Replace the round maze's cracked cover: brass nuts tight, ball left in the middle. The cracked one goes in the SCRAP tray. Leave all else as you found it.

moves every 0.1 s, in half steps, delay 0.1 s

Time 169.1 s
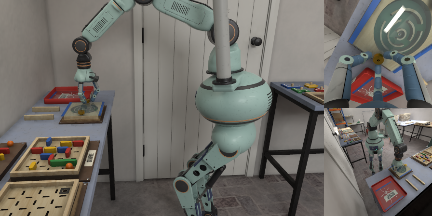C520 R415603554500600500408500460033t500476647i521512646m479512646e482486559

R500500500500392500500
R500500500500392500500
R500502500500388500500
R500502500500390498500
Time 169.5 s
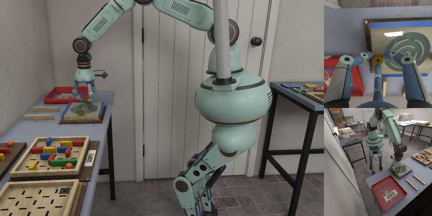C520 R415603554500600500477500403033t500476647i521512646m479512646e483486560

R500500500500390498500
R500500500500390500500t500505500i496498500m504498500
R500502500500390500500
R500502500500400500500t500505500i496498500m504498500
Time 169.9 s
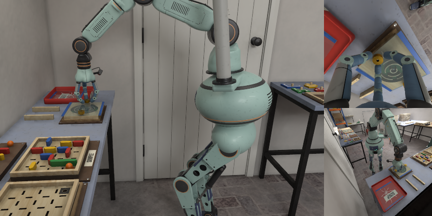C520 R415604554500600500548500412031t500477647i520511646m479512646e482486559

R500500500500438500500t500505500i496498500m504497500
Rt500501499i496498500m502499500
Rt500502499i500499500m501500500
R500500500500500500500t500507497i494496496m508496496
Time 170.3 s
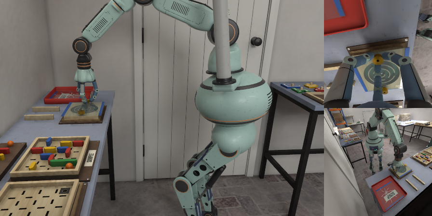C520 R415604554500600500583500445024t500480647i516509647m482510647e482486559

Rt500513495i488493493m514493493
R500500500500508500500
R500500500500546500500t500511495
R502500500500588500500i488493494
R502500500500606500500
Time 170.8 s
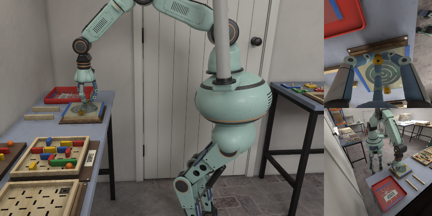C520 R415604554500600500568500427021t500482647i516509646m484510646e482486559

R500500500500610500500t500512495i486492493m514491493
R500500500500612500500t500513494i484491491m516490491
R500500500500610500500t500514493i483490490m517489490
R500500500500612500500
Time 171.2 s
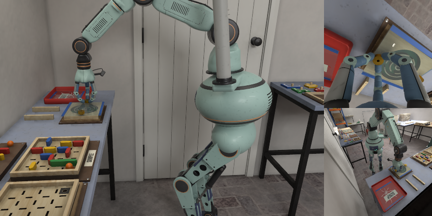C520 R415604554500600500492500400021t500482647i516509646m484510646e482486560

R500500500500612502500
R500500500502610502500i482491490
R500498500500610500500
R500500500500610500500
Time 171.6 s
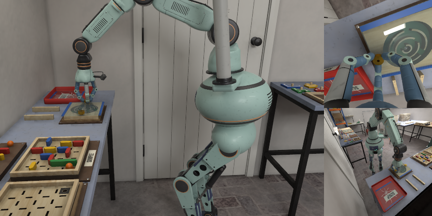C520 R415604554500600500427500432020t500482646i516509646m484510646e482486559

R500500500500612500500
R500498500500612500500
R500500500500608500500
R500500500502590500500
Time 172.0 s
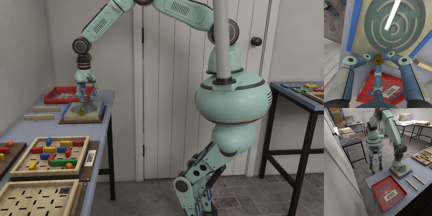C520 R415604554500600500402500519020t500482646i515509646m484509646e482486560

R500498500502574500500
R500500500500566502500t500511495i485492492m514491492
R500500500500566502500t500509496i487493494m511493494
R500498500500564500500
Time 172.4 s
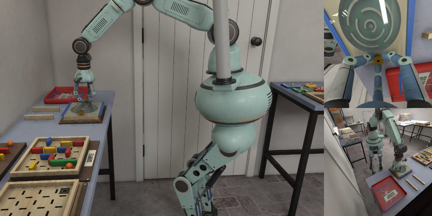C520 R415604554500600500427500569021t500482646i516509646m484510646e482486559

R500500500500566500500i486495493m511492494
R500500502500564500500m510490494
R502500500500564500500i485498494m509488494
R502500500502564500500t500510495i484499493m509487493
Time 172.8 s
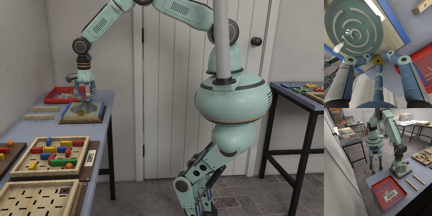C520 R415604554500600500463500593020t500482646i517506646m486512646e482486560

R502498500502564500500t500511495i482499492m511485492
R502498500500566500500t500513494i480499491m512484491
R502498500500562500500i478499490m513483490
R502498500500546500500i478500490m512482490
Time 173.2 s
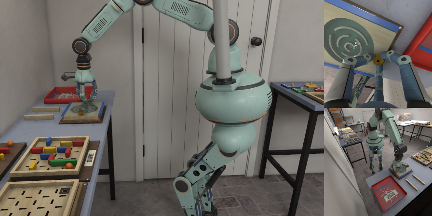C520 R415604554500600500511500599020t500483646i517504646m486512646e482486559

R502498500500532500500i477502490m511481490
R500500500500486500500
Rt501513494i476504490m510479490
hold
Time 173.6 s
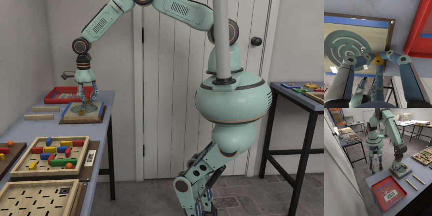C520 R414604554500600500527500596019t500483646i516504645m486513646e482487559

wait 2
Rt500506498i490499496m508492496
Rt500499500i500499500m501500500
Rt500498500i502501500m498501500
R502500500t500496500i503503500m496501500
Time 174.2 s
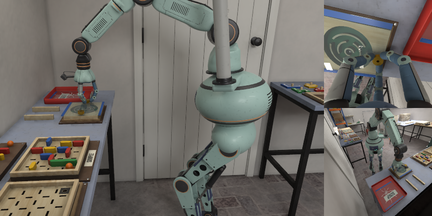C520 R414604554500600500523500597022t500482647i517504646m485513646e482487559

Rt500493500i505507500m492502500
Rt500493500i505508500m494501500
Rm496500500
Ri502503501
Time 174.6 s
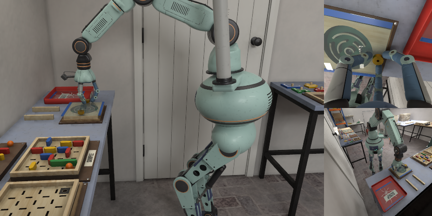C520 R415604554500600500523500597034t500475646i522510646m479515646e482486559

R500492500i500501501
R500478500
R502462498501500504500t500489500i509506500m490505500
R505444497506500510500
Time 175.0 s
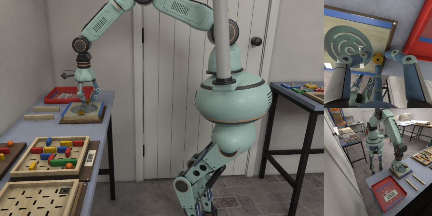C520 R415601554499600500523500597038t500473646i523513647m477514646e484483559

R508432494511500517500
R510432492515500524500
R514434493518500529500
R514434493518500529500
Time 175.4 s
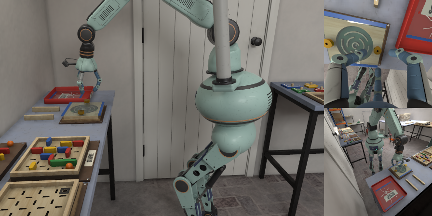C520 R416588554487599507524496597059t500463646i532519647m468519646e491471557

R512436492516500528500
R512438492516500528500
R510450494514500522500
R505466495509500514500
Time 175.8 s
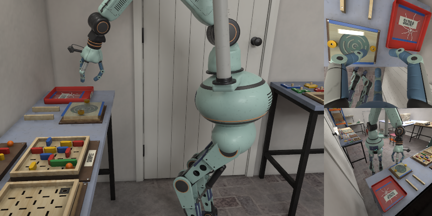C520 R418574552466592519525489596059t500463646i533519647m468519646e502458554

R503482497506500510500
hold
hold
hold
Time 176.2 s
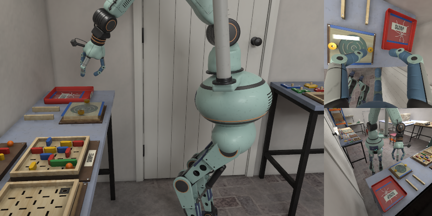C520 R419569552459588523526487596059t500463646i533519647m468519646e506454553

hold
hold
hold
hold
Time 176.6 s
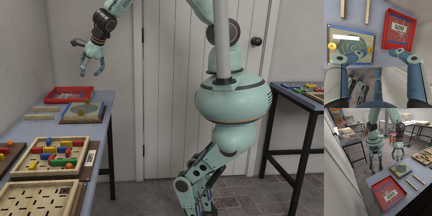C520 R419569552459588523526487596059t500463646i533519647m468519646e506454553

hold
hold
hold
hold
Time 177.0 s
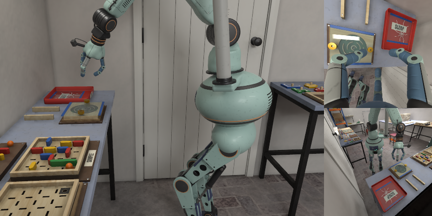C520 R419569552459588523526487596059t500463646i533519647m468519646e506454553

done
